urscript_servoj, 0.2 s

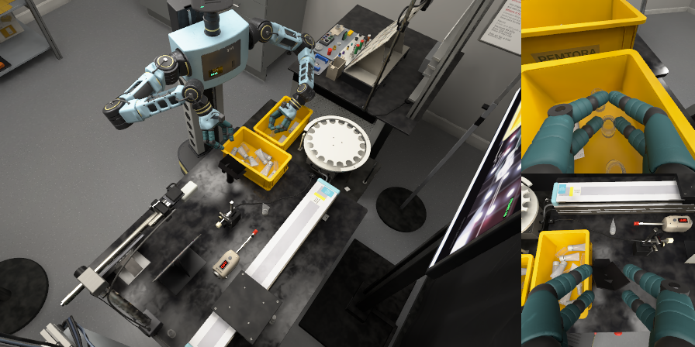R joints 81 71 -54 129 82 -87 130, 468 -230 1065, 55 15 -82, 26 -97 0, 36, tips 19 -26 131, 19 26 131, -19 26 131, -19 -26 131. L joints 19 60 -39 118 104 -54 29, 386 96 841, 2 -82 -57, -100 -3 0, 0, tips 19 7 130, 19 -6 130, -19 -14 131, -19 15 131. Torso joints 634. Base. Camera 1145 -636 2110, -39 35 -85, 60 80 5
servoj([1.4070, 1.2454, -0.9389, 2.2530, 1.4239, -1.5152, 2.2774]) # right
rq_move(173) # right
set_thumb([0.019, -0.026, 0.131]) # right
set_index([0.019, 0.026, 0.131]) # right
set_middle([-0.019, 0.026, 0.131]) # right
set_ring([-0.019, -0.026, 0.131]) # right
servoj([0.3265, 1.0534, -0.6732, 2.0569, 1.8064, -0.9487, 0.5004]) # left
rq_move(255) # left
set_thumb([0.019, 0.007, 0.130]) # left
set_index([0.019, -0.006, 0.130]) # left
set_middle([-0.019, -0.014, 0.131]) # left
set_ring([-0.019, 0.015, 0.131]) # left
set_torso([0.634])
set_base([0.000, 0.000, 0.0000])

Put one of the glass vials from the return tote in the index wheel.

set_thumb([0.019, -0.027, 0.131]) # right
servoj([0.3358, 1.0628, -0.6647, 2.0726, 1.8122, -0.9551, 0.5192]) # left
set_thumb([0.019, 0.006, 0.130]) # left
set_index([0.019, -0.003, 0.128]) # left
set_middle([-0.019, -0.008, 0.129]) # left
set_ring([-0.019, 0.009, 0.128]) # left
